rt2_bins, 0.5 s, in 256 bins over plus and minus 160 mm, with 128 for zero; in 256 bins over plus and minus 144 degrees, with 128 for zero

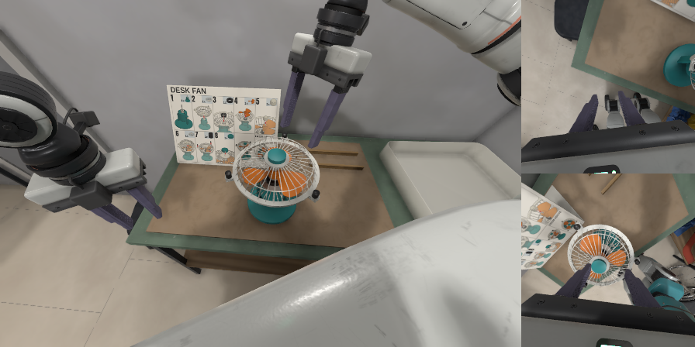R 411 -226 330, -5 20 -98, -96 -27 0, 80. L 387 156 221, 0 0 -100, 7 -100 0, 49. Base. Head -21 51. Camera 141 -27 579, 58 -22 -78, -36 -93 0

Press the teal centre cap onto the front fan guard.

0 100 72 130 124 127 128 95 128 128 128 128 128 128 158 128 128 128 128 128
